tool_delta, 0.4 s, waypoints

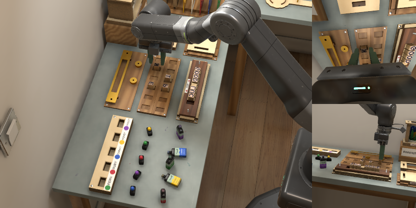R -21 1386 1162, 0 100 -1, 98 0 -22, 30. Camera 1432, -1 82 58, 100 2 0

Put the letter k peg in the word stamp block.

R500499520500500500500
